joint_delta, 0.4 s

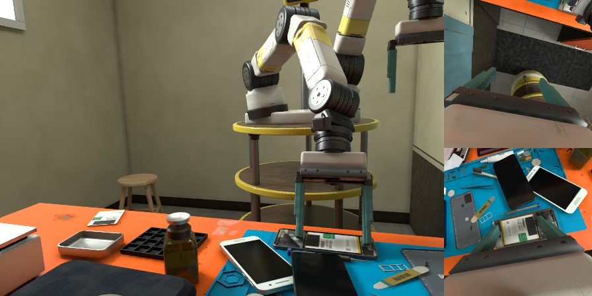R joints -31 75 -17 62 -19 20 45, 819 124 24, 53 0 -85, 0 -100 0, 96. L joints 11 16 -6 108 -9 54 -12, 513 314 266, 0 0 -100, 0 -100 0, 110. Camera 1359 126 263, -93 -33 -16, -33 94 -5

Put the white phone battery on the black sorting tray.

R502515499490500497501460 L500502500498500501500500
